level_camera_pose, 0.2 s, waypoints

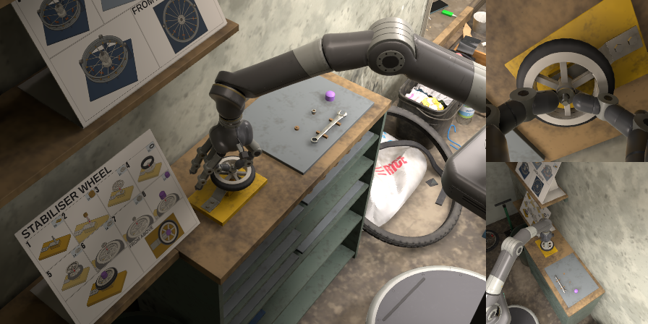R -30 1340 1241, 0 100 0, -95 0 -31, 14, tips 0 -21 158, 30 101 173, 0 16 160, -30 101 173. Camera 1424, 0 73 69, 100 0 0
R492835560500600500405500469014t500500500i500500500m500500500r500500500

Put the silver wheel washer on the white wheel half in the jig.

R492836560500600500405500469000t500503498m500496498
